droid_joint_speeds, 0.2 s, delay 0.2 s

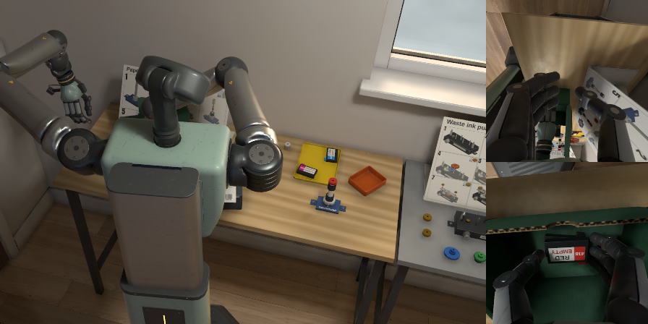R joints 102 -14 -118 93 -58 10 117, 397 131 38, 0 1 -100, 18 98 1, 70, tips 0 -44 144, 23 43 147, 0 44 147, -23 43 147. L joints 126 61 -133 91 -75 31 -73, 513 408 184, -5 -26 -96, 98 -18 0, 24, tips 0 22 145, 23 -20 146, 0 -20 146, -23 -20 146. Torso joints 676. Base. Camera -951 -254 1430, 72 5 -69, 9 -100 2

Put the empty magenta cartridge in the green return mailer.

[0.04, 0.02, 0.05, 0.03, -0.03, 0.03, 0.01, 0.42, 0.000, 0.000, 0.000, 0.000, 0.000, 0.000, 0.000, -0.007, 0.000, 0.000, 0.000, 0.000, 0.00, 0.00, 0.00, 0.00, 0.00, 0.00, 0.00, 0.81, 0.000, 0.000, 0.000, 0.000, 0.000, 0.000, 0.000, 0.000, 0.000, 0.000, 0.000, 0.000, 0.000, 0.000, 0.000, 0.00]
